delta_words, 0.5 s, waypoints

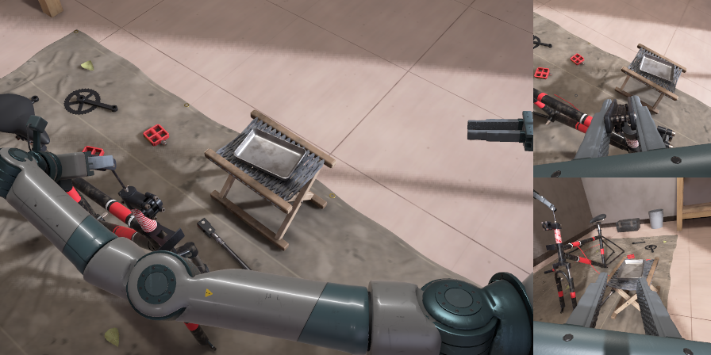R 534 1010 877, -94 26 23, 31 33 89, 45. L -354 903 687, 29 71 64, 95 -29 -10, 28. Camera 1596, 1 81 58, 100 -1 0

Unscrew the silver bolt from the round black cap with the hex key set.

R right 0 L right 2 down 5 near 1 tipaway 0 close 28
